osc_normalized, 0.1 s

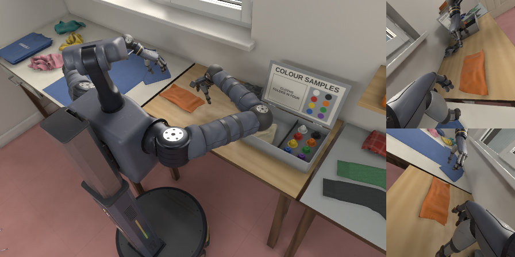R 521 15 99, 0 0 -100, 40 92 0, 70, tips 15 -12 123, 15 102 125, 6 44 74, -10 40 66, -21 39 60. L 541 346 112, 6 -12 -99, -47 87 -14, 50, tips 15 -15 124, 24 -79 126, 7 -79 125, -10 -40 66, -21 -39 60. Base. Camera -259 -649 1006, 47 47 -75, 61 -79 -11

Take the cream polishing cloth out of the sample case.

[0.001, -0.036, 0.013, 0.000, 0.001, -0.039, -0.41, 0.000, 0.010, 0.003, 0.000, -0.006, 0.003, 0.000, 0.000, 0.000, 0.000, 0.000, 0.000, 0.000, 0.000, 0.000, 0.000, 0.000, 0.000, 0.000, 0.000, 0.000, -0.04, 0.000, 0.000, 0.000, 0.000, 0.000, 0.000, 0.000, 0.000, 0.000, 0.000, 0.000, 0.000, 0.000, 0.000, 0.000, 0.000, 0.000, 0.000]
